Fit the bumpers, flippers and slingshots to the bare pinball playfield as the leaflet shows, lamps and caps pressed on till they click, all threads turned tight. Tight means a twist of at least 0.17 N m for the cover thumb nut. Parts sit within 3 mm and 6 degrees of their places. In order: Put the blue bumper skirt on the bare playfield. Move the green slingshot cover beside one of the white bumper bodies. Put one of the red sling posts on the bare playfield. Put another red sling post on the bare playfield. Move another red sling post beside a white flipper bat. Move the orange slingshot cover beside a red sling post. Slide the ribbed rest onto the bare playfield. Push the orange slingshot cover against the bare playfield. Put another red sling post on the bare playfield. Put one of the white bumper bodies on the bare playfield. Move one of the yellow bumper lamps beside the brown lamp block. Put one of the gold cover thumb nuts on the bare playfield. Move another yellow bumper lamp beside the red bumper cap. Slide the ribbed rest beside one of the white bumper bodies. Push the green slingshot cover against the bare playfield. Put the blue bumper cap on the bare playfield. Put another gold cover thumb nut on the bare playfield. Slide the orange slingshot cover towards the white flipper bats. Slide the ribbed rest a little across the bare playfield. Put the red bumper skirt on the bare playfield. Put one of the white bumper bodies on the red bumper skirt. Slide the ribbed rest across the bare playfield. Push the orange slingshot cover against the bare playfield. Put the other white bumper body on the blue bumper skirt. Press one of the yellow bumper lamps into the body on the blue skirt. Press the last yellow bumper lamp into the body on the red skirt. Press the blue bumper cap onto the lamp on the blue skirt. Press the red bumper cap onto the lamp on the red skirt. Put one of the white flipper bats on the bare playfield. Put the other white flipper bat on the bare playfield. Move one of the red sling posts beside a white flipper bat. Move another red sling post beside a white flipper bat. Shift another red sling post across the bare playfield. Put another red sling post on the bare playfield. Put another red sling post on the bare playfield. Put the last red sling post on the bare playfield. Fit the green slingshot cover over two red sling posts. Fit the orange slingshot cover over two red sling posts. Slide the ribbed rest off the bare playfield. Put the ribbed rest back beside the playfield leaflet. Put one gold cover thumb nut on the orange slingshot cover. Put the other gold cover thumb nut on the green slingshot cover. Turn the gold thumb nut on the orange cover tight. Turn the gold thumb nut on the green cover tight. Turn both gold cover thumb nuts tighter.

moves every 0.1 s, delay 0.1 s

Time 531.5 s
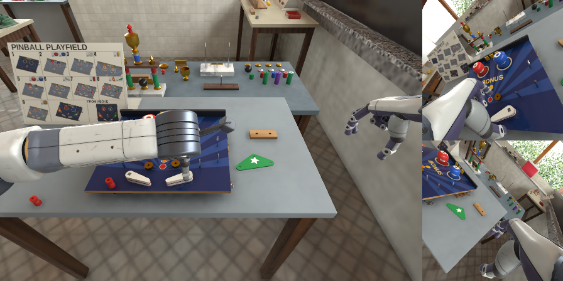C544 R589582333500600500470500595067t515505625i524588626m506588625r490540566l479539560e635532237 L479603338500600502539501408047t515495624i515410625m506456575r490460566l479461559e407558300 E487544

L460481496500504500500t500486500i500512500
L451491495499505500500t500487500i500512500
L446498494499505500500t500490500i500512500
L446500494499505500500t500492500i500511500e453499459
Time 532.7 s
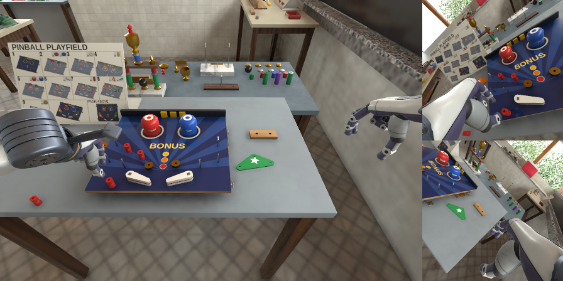C544 R589582334500600500470500595067t515505625i524588626m506588625r490540566l479539560e635532237 L432603334501600499524499403011t515472624i516436625m507457573r490460565l479461559e368559263 E487544

hold
Li500498500
hold
Re500506500 L500502500
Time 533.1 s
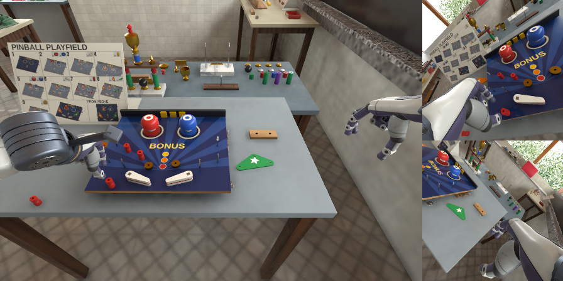C544 R589582334500600500470500595067t515505625i524588626m506588625r490540566l479539560e635532237 L432603334501600500525499403015t515474624i515433626m506456575r490460566l479461560e368559263 E487544

L501508499501500501500
L500517498
L500525498501501501500
L500529498
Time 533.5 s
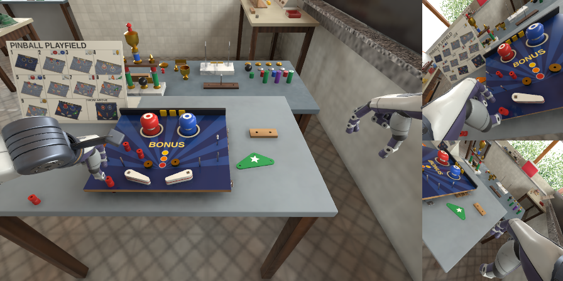C544 R589580334500600500470500595067t515505625i524588626m506588625r490540566l479539560e635532237 L432609333499600501524501403015t515474624i515433626m506456575r490460566l479461560e368561263 E487544

L500524499
L500516500
hold
hold
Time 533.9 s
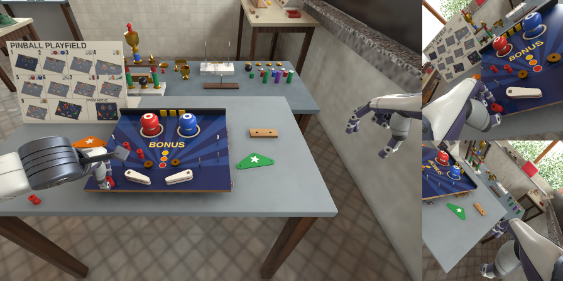C544 R589580333500600500470500595067t515505625i524588626m506588625r490540566l479539560e635532237 L432615333499600501524501403015t515474624i515433626m506456575r490460566l479461560e368564262 E487544

L500500500
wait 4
L500501500
hold
hold
hold
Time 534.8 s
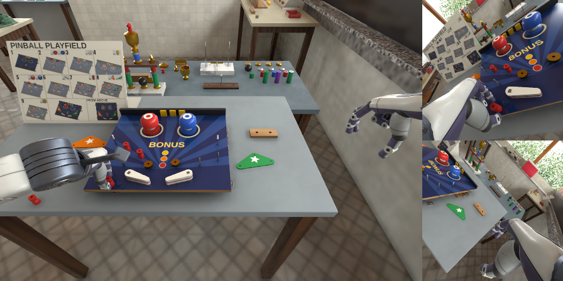C544 R589580333500600500470500595067t515505625i524588626m506588625r490540566l479539560e635532237 L432615333499600501524501403015t515474624i515433626m506456575r490460566l479461560e368565262 E487544

Lt500495500i500505500
hold
Lt500495500i500506500
Lt500496500i501506500
Lt500496500i501506500
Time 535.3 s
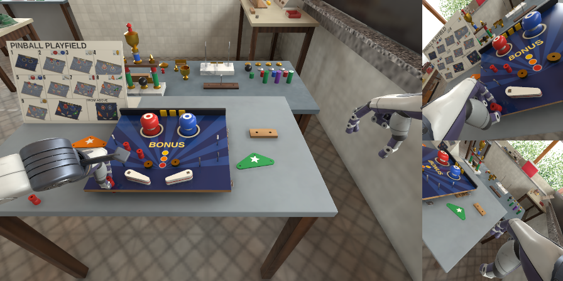C544 R589580334500600500470500595067t515505625i524588626m506588625r490540566l479539560e635532237 L432615333499600501524501403006t515469624i516439626m506456575r490460566l479461560e368565262 E487544

Lt499498500
Lt500496499i500505498m500500499l500500499
Lt501490497i501510496m500500497r500500497l501500498
Lt502485495i502514495l501500497
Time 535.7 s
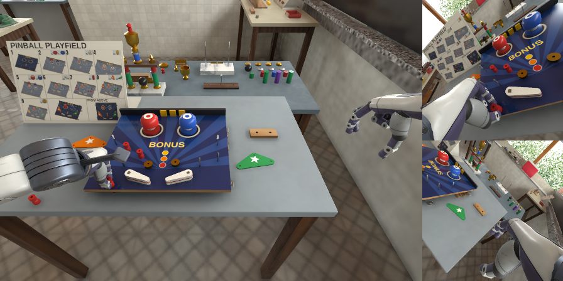C544 R589580334500600500470500595067t515505625i524588626m506588625r490540566l479539560e635532237 L432615333499600501524501403004t515468625i516442625m506456573r490460565l479461559e368565262 E487544

Li502513495m500500497r500500497
Lt501485495i502514495m500500497r500500497l501500497
Lm500500497r500500497
Lm500500497r500500497l500500498
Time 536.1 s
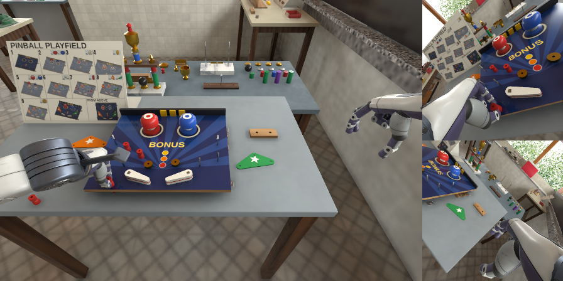C544 R589580334500600500470500595067t515505625i524588626m506588625r490540566l479539560e635532237 L432615333499600501524501403003t515467624i516442625m506456569r490460561l480461555e368565262 E487544

Lm500500497r500500497l500500498
hold
Lm500500497r500499498l500499498
L500499500
L500497500t502486496m500500497r499499498
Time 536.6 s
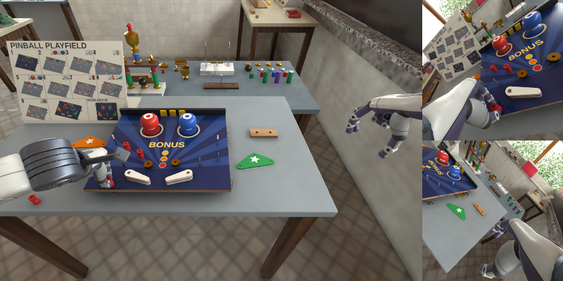C544 R589580334500600500470500595067t515505625i524588626m506588625r490540566l479539560e635532237 L432615333499600501524501403003t515467624i516442625m506456566r491460558l479460553e368565262 E487544

L500494500
L500488500m500499498r500499499l500499499
L500478502
L502465506e503482508
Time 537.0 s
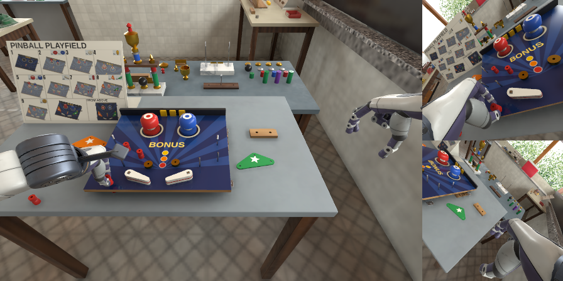C544 R589580333500600500470500595067t515505625i524588626m506588625r490540566l479539560e635532237 L432610333499600501524501403004t515467624i516442625m507455563r490459557l478459552e368563262 E487544

L504461513499504500500r499498499l500499499
L507471522499511500500
L509486529500516500500
L509499532500518500500
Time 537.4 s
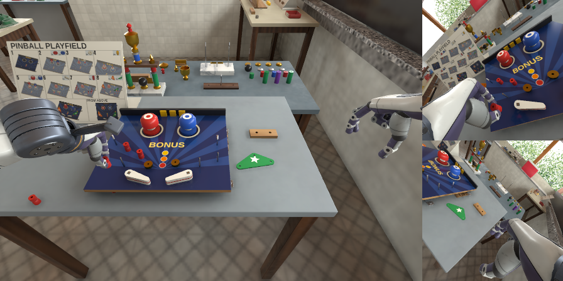C544 R589581334500600500470500595067t515505625i524588626m506588625r490540566l479539560e635532237 L434599341499600500512500401004t516467624i516442625m507455563r490457556l478458551e370558267 E487544

L508506528500515499500
L505513518500509499500
L503515507
L500510501
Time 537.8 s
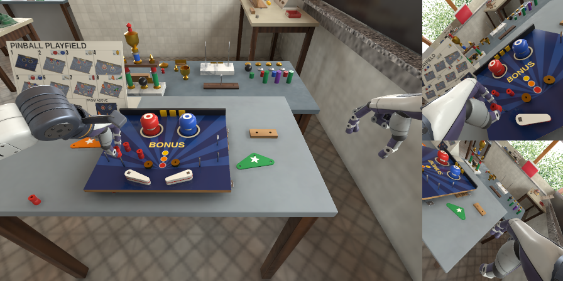C544 R589581333500600500470500595067t515505625i524588626m506588625r490540566l479539560e635532237 L437603348500600500498500400004t516467624i516442625m507455563r490457556l478458551e372560270 E487544

hold
hold
hold
L499500502501500500500
L499501502502500501500
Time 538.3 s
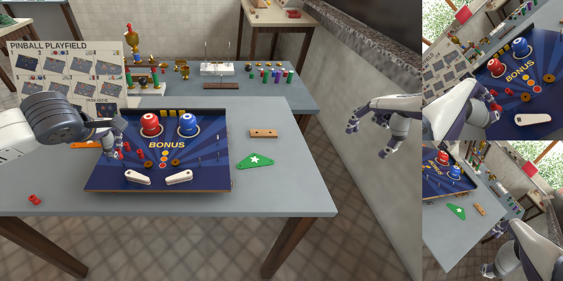C544 R589581334500600500470500595067t515505625i524588626m506588625r490540566l479539560e635532237 L437604349500600501498501400004t516467624i516442625m507455563r490457556l478458551e372560270 E487544

L499501502
hold
L500502501
L500505500
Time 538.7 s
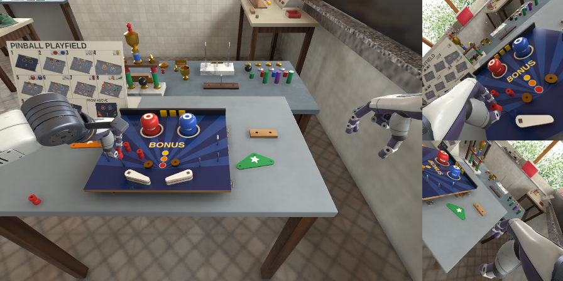C544 R589581334500600500470500595067t515505625i524588626m506588625r490540566l479539560e635532237 L436605349499600502498502400004t516467624i516442625m507455563r490457556l478458551e372561270 E487544

L500508500
L500509500
L500512500
L500515500
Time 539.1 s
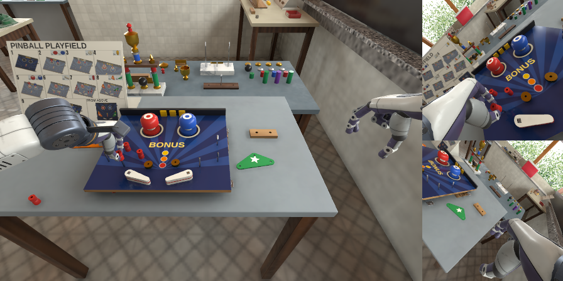C544 R589581334500600500470500595067t515505625i524588626m506588625r490540566l479539560e635532237 L436609349499600502498502400004t516467624i516442625m507455563r490457556l478458551e372562270 E487544

L500517500e500505499
L500515500e500502500
L500512500e500502500
L500508500
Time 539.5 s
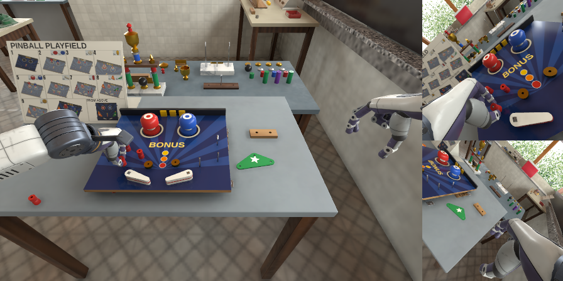C544 R589580333500600500470500595067t515505625i524588626m506588625r490540566l479539560e635532237 L436613349499600502498502400004t516467624i516442625m507455563r490457556l478458551e372564270 E487544

L500504500
hold
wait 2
Lt500493498i501507498
Lt500501500i500501500
